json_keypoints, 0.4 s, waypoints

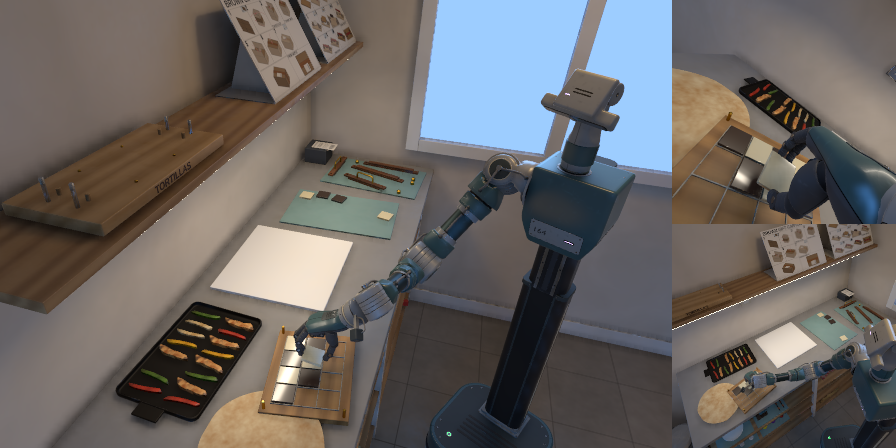R 664 -302 88, 16 -10 -98, 51 -85 16, 47, tips 15 16 124, 24 78 125, 6 78 125, -10 43 56, -22 42 51. Base. Camera 1262 296 1009, -63 -57 -53, -69 73 3
{"arm": {"points": [645.4, -290.8, 205.9, 647.4, -274.0, 82.4, 681.3, -330.8, 93.5], "thumb": [14.8, 15.8, 124.2], "index": [23.6, 77.8, 125.2], "middle": [5.9, 78.1, 124.8], "ring": [-10.1, 42.6, 55.8], "little": [-22.1, 42.2, 50.8]}, "base": [0.0, 0.0, 0.000]}

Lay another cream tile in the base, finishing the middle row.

{"arm": {"points": [702.0, -252.4, 195.0, 708.5, -242.1, 72.8, 739.1, -283.8, 82.2], "thumb": [16.1, 29.5, 122.4], "index": [23.5, 70.7, 124.5], "middle": [6.4, 71.9, 123.3], "ring": [-10.6, 42.1, 56.2], "little": [-21.8, 42.2, 50.9]}, "base": [-0.6, -0.7, -0.001]}
